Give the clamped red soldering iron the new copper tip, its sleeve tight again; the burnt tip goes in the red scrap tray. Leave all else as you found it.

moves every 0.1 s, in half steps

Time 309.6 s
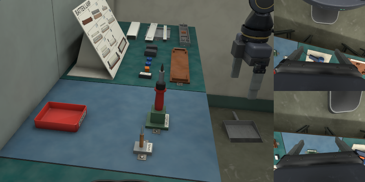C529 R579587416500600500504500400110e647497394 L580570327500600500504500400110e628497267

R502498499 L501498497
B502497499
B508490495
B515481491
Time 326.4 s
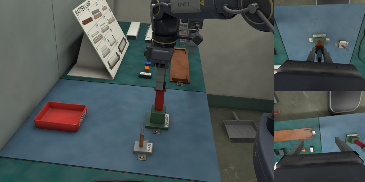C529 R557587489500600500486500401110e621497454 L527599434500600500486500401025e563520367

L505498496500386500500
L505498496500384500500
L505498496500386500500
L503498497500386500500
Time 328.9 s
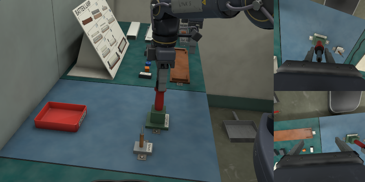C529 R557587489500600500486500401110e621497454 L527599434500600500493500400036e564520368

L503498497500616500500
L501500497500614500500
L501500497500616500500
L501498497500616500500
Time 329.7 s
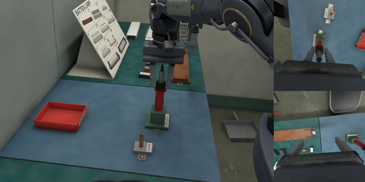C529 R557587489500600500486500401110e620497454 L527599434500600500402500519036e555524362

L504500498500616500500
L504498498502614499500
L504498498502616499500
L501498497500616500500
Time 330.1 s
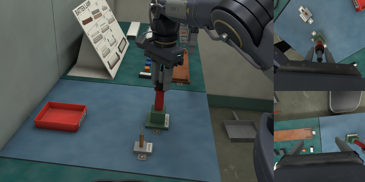C529 R557587489500600500486500401110e620497454 L527599434500600500439500579036e551526360

L501498497500618500500
L501498497500616500500e480522493
L501498497500616500500
L501498497500608500464
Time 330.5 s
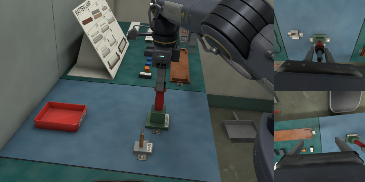C529 R557587489500600500486500401110e621497454 L527599434500600499520500598036e547530359

L502498499502568499500
hold
L501500497501504502500
hold
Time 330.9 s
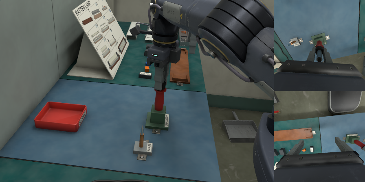C529 R557587489500600500486500401110e621497454 L527599434500600500549500587025e546531358

hold
L503500497500492500500
L503498497500452500500
L503498497500410500500
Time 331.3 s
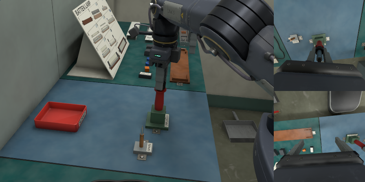C529 R557587489500600500486500401110e621497454 L527599434500600500527500596025e547531358

L503498497500388500500
L503498497500386500500
L503498497500384500500
L503498497500382500500e511492510
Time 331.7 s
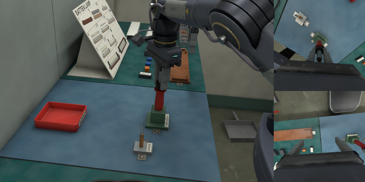C529 R557587489500600500486500401110e621497454 L527599434500600500457500590025e550527360

L503498497500382500500
L503498497500386500500
L503498497500386500500
L503498497500384500500
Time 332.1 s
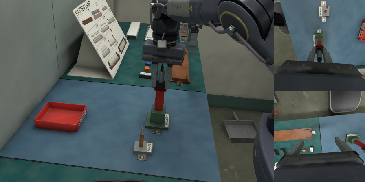C529 R557587489500600500486500401110e621497454 L527599434500600500401500517025e553525361

L503498497499382498500
L503500497499384498500
L503498497500386500500
L503498497500384500500
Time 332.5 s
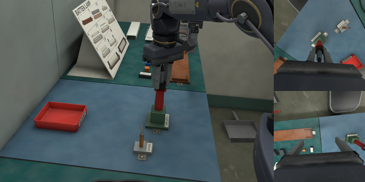C529 R557587489500600500486500401110e621497454 L527599434500600500416500445025e558522364

L503498497500386500500
L503498497500384500500
L503498497500386500500
L503500497500384500500
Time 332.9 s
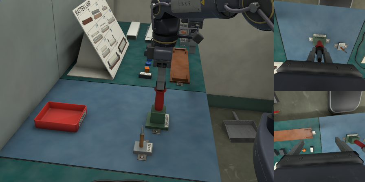C529 R557587489500600500486500401110e621497454 L527599434500600500496500400025e563520367

L503500497500384500500
L503500497500384500500
L503498497500386500500
L503498497500384500500
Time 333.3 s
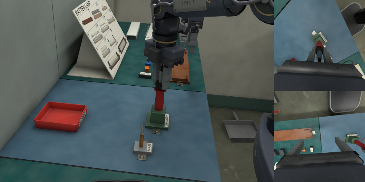C529 R557587489500600500486500401110e621497454 L527599434500600500572500431025e568519370

L503500497500386500500
L503500497500386500500
L503500497500384500500e517502514
L503500497500394500511
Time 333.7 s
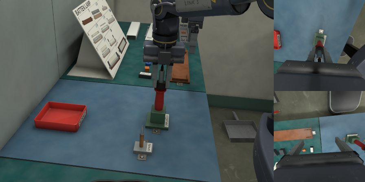C529 R557587489500600500486500401110e621497454 L527598434500600500600500508025e573518373

L503498497500432500500
hold
L503500497500496500500
hold
